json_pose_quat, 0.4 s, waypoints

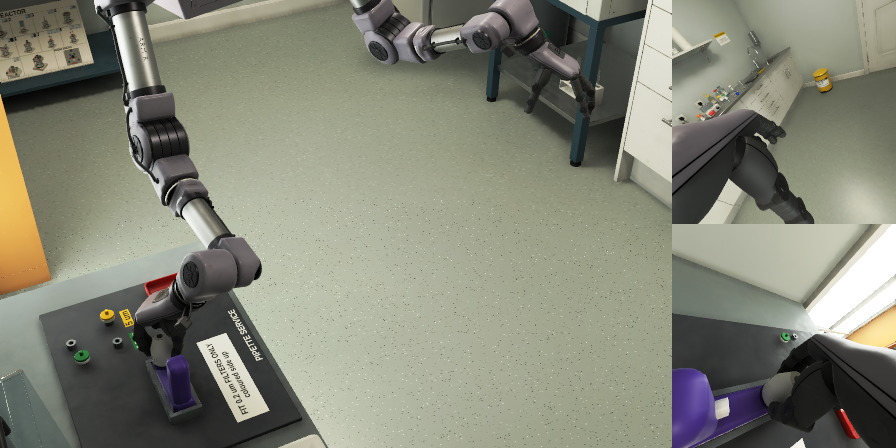R 421 -458 853, -1 1 -100, -87 -50 0, 32, tips 15 24 124, 23 71 125, 5 70 125, -11 40 62, -27 38 56. L 577 429 1061, 13 -4 -99, -86 -50 -9, 96, tips 15 12 123, 26 -105 124, 5 -106 125, -16 -106 122, -40 -102 103. Base. Camera 1515 -968 1990, -61 52 -60, 66 75 -2
{"right": {"position": [0.421, -0.458, 0.853], "rotation": [0.001, -0.866, 0.500, 0.004], "gripper": 0.032, "thumb": [0.015, 0.024, 0.124], "index": [0.023, 0.071, 0.125], "middle": [0.005, 0.070, 0.125], "ring": [-0.011, 0.040, 0.062], "little": [-0.027, 0.038, 0.056]}, "left": {"position": [0.577, 0.429, 1.061], "rotation": [0.016, -0.863, 0.500, -0.064], "gripper": 0.096, "thumb": [0.015, 0.012, 0.123], "index": [0.026, -0.105, 0.124], "middle": [0.005, -0.106, 0.125], "ring": [-0.016, -0.106, 0.122], "little": [-0.040, -0.102, 0.103]}, "base": [0.000, 0.000, 0.000]}

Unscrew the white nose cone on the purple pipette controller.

{"right": {"position": [0.422, -0.458, 0.853], "rotation": [-0.001, -0.996, 0.084, 0.001], "gripper": 0.017, "thumb": [0.019, 0.065, 0.106], "index": [0.021, 0.047, 0.117], "middle": [0.005, 0.047, 0.115], "ring": [-0.011, 0.040, 0.058], "little": [-0.027, 0.038, 0.054]}}
